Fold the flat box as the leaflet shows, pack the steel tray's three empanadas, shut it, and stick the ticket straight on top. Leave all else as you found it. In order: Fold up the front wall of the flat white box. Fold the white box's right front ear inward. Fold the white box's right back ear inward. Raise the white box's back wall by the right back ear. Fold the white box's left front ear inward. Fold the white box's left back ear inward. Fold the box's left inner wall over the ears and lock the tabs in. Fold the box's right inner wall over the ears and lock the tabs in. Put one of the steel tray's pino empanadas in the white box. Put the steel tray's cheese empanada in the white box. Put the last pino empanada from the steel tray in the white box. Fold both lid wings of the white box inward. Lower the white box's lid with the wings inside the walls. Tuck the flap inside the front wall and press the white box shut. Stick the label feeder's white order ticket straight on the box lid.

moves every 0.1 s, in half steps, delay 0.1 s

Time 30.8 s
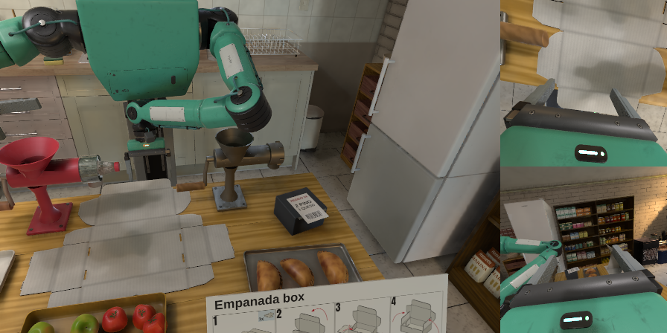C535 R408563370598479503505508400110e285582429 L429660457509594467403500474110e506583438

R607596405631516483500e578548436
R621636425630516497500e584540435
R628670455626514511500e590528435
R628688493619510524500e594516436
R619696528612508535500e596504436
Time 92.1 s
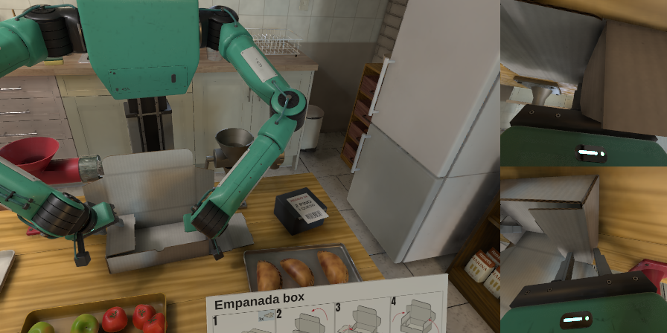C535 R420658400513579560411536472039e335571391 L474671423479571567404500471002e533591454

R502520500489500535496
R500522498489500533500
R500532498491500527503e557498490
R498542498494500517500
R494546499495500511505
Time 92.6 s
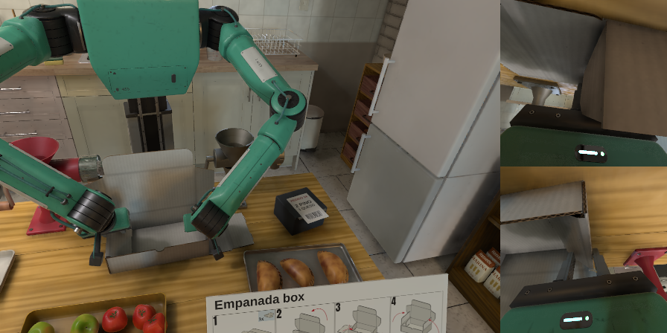C535 R420663400489584552405506470036e350568387 L474671423479571567404500471002e533591454

R485536495
R479520492498500502495
R473510491 L505530506
R469506489500500500495 L507530507
R460506486e480494502 L509530509
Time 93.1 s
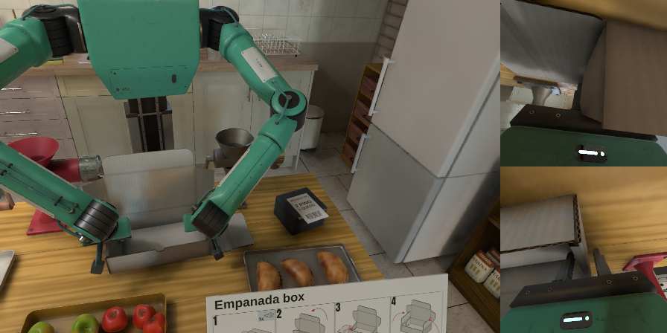C535 R418670400485585551405501470038e352571387 L474671423479571567404500471002e533591454

R452504483499500506485e478490502 L511530509
R458504484e488496501
R466506483497500510484e498498500
R475506486e512492497
R481506488495500513490e516492496
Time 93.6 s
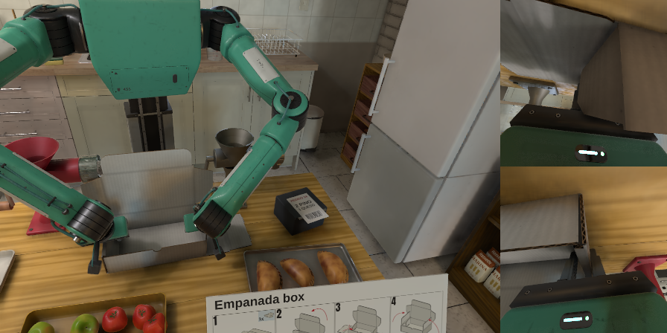C535 R417670400489585552405506470024e349571388 L473671422476571566405498467002e534591455

R485504489495500513490e512500499
R487504489495500511490e510502499
Re514494497 L515530513499506494500
hold
R487504489
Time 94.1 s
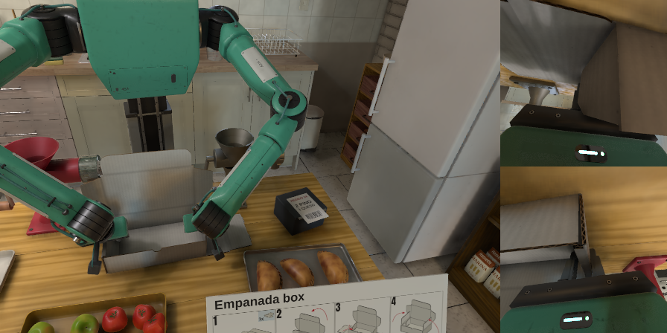C535 R417670400489584552405506470024e350571388 L473671422477571566405498468002e534591454

hold
hold
R485504489 L520530514
R483504488 L524530516
R479504488 L528530517
R477504486 L532530519
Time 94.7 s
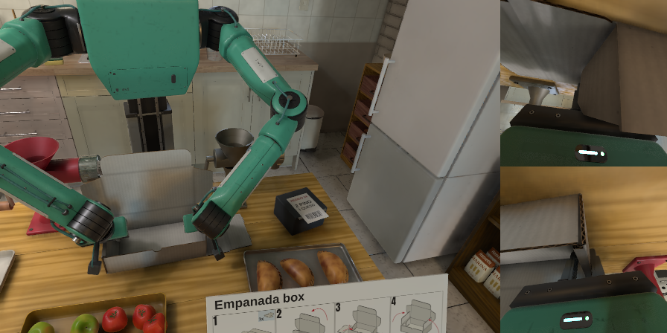C535 R417670400489584552405506470023e350570388 L473671422476571566405498468002e534591455

R473504487 L534530519
R470506485495500513500 L536530520
R468506485
R466506483
hold
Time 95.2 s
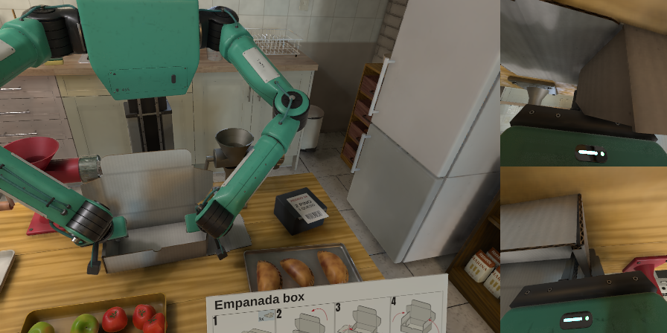C535 R417670400489584553405507470022e349570388 L473671422473571565406497465003e536591456

R466506483495500515490
hold
hold
hold
hold
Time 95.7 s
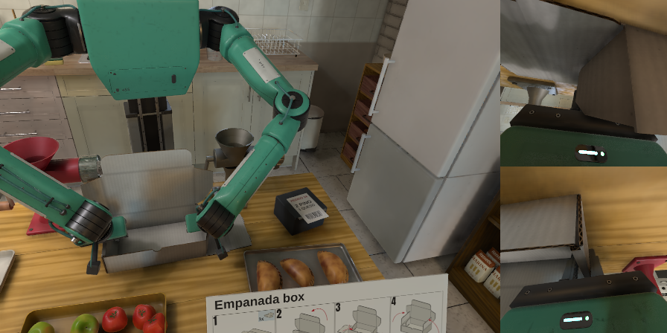C535 R417670400490584553405507470021e349570388 L473671422473571565406496465003e536591456

R466504483495500513500
R466502481495500511500
R464500482495500509500
R464500482495500509500
R464500482495500509491 L534530519
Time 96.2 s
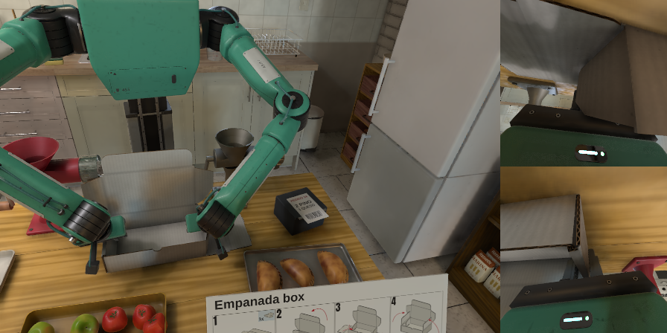C535 R417669400491584553405509470018e347570388 L474671422473571565406496465003e536592456

R466498481495498509491
R466500481495498509492
R466502481495498511492
hold
hold
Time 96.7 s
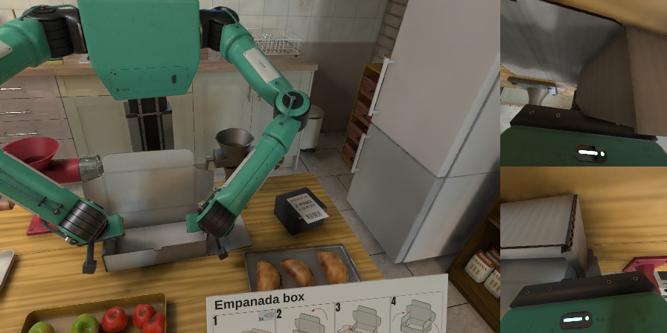C535 R416668400493584554405510472015e346570388 L474671422472571565406495465003e536592456

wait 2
R466500481493496513500
R466500481494496517500
R466500481492496519500
R466502481492496521500
R466502481492496521500
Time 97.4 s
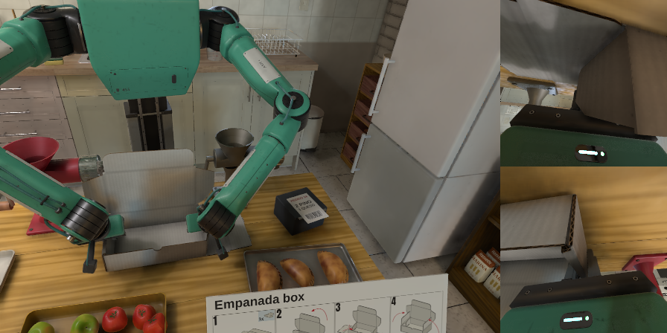C535 R416668400491584553404507472014e347570388 L474671422472571565406495465003e536592456

R466502481492496521500
R466502481492496519500
hold
hold
R464502482493496513500
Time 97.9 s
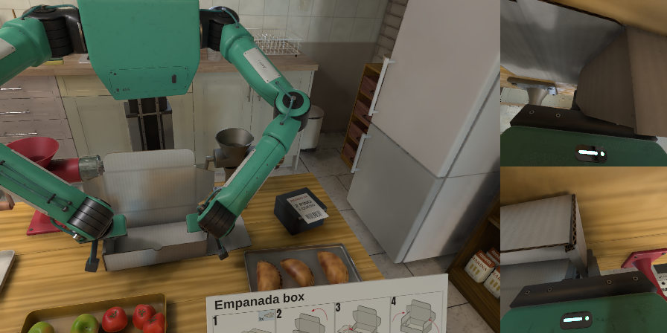C535 R416668400486584552404502472013e349569387 L474671422472571565407495465003e536592456

R464498480495496511500
R462496480495496509500
R460496478497496506500
hold
hold
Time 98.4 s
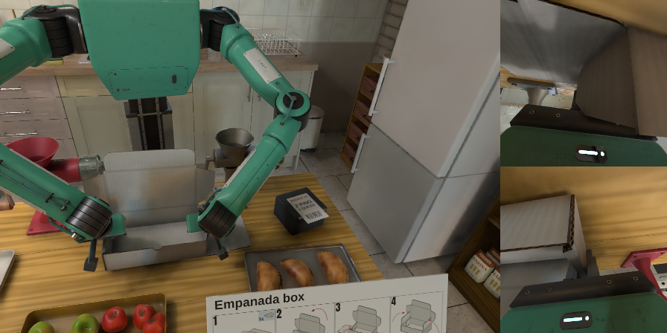C535 R416667400486584552404501471011e348569388 L474671422471570565407495465003e536592456

R466496479496496504489
hold
hold
R468496477
hold
R468496477498498500500
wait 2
R470502479500498500508 L526530517501514488508
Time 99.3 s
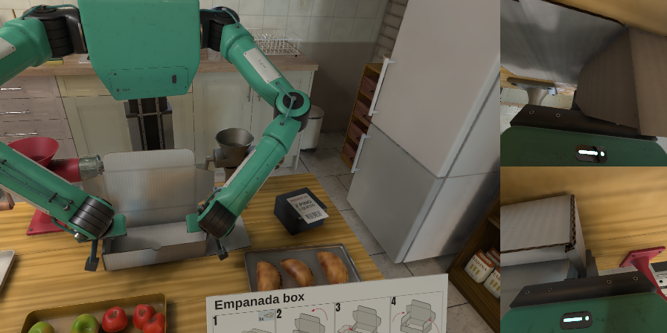C535 R415667400484584551404499471009e350568387 L473671422472570565407495465003e536592456

R474510481504498502500 L520530516
R482514484506498501508 L507530511499512488508
R484514485508498503500e510514501 L501530510
R491516489509498505508e518514500 L501530510499508492508
R495520490507498505500e522514500 L505526512504506496508
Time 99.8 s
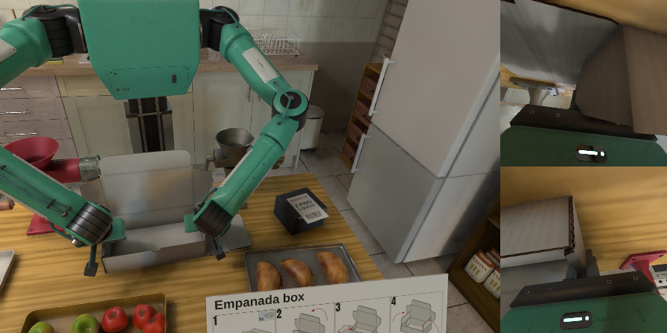C535 R415670400484583554404501471012e350571388 L473672422477572565405498468006e534591455

R497526492504498504500e516522502
R500528496502498502500e516522502
R502530498506500503500
R504532502511500505500
R504530504515500505500
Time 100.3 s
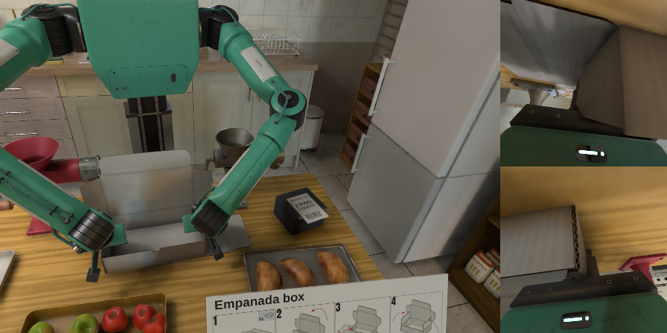C535 R415672399484582555404501470011e353573388 L473672422479573565405499469006e533591454

R504530502515500505508
hold
hold
hold
hold
R505522506515502507490 L499520510504502502490
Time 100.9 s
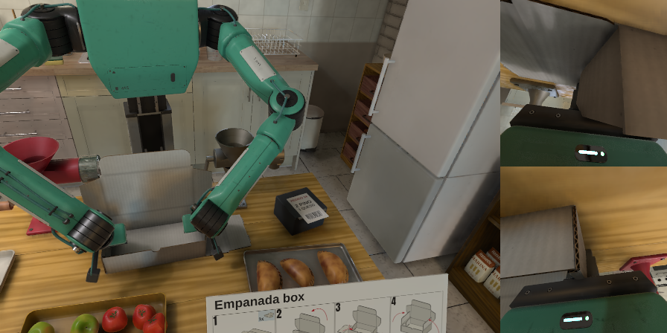C535 R415672399484582555404501471010e353574388 L473672422479573565405500469006e533591454

R505516508 L495518509504502500510
R505514508513502507500 L494500505502504500509
L496478500496506500500
L501448490486506497500
L508428481475504492500
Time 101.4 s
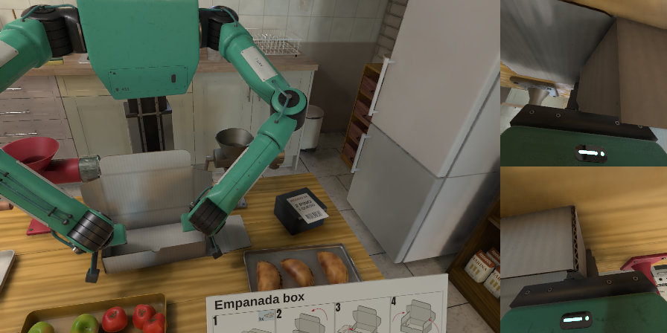C535 R416672399485581556404501472009e352573388 L472671422480575564405500470014e534590454

L512436481473502495500
L513456487476500498495
L521480492476500504500
L528496497473498511500
R499506506 L534506503469498515500
